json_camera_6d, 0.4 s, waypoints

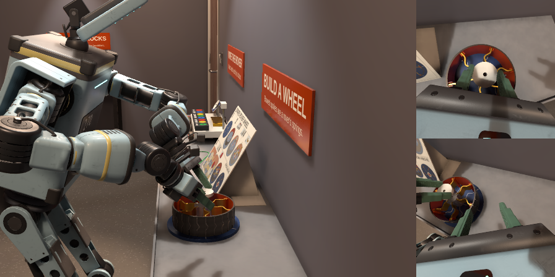R -18 165 1196, 55 57 61, 62 21 -76, 60. L -12 154 1369, 58 82 0, -33 24 -91, 51. Camera 630, 0 -96 -27
{"right": {"position": [-0.018, 0.165, 1.196], "rotation": [0.558, -0.796, 0.235, 0.618, 0.209, -0.758], "gripper": 0.060}, "left": {"position": [-0.012, 0.154, 1.369], "rotation": [0.744, -0.526, -0.412, -0.335, 0.239, -0.911], "gripper": 0.051}}

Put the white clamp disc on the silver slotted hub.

{"right": {"position": [-0.018, 0.165, 1.197], "rotation": [0.558, -0.796, 0.235, 0.618, 0.209, -0.758], "gripper": 0.060}, "left": {"position": [-0.014, 0.161, 1.371], "rotation": [0.745, -0.522, -0.416, -0.335, 0.246, -0.910], "gripper": 0.041}}
